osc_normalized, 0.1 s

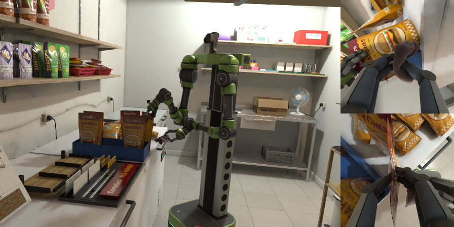R 470 -175 1078, 7 -42 -90, -99 -17 1, 0, tips 0 -9 147, 12 2 146, -12 5 148. L 352 -102 953, 94 -31 -14, 4 51 -86, 1, tips 0 12 145, 12 -6 147, -12 -5 147. Base. Camera 1457 1576 1477, -55 -82 -17, -83 55 6

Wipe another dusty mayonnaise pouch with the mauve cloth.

[0.000, 0.000, 0.000, 0.000, 0.000, 0.000, 1.00, 0.000, 0.000, 0.000, 0.000, 0.000, 0.000, 0.000, 0.000, 0.000, 0.000, 0.000, 0.000, 0.000, 0.000, 0.000, 1.00, 0.000, 0.000, 0.000, 0.000, 0.000, 0.000, 0.000, 0.000, 0.000, 0.000, 0.000, 0.000]
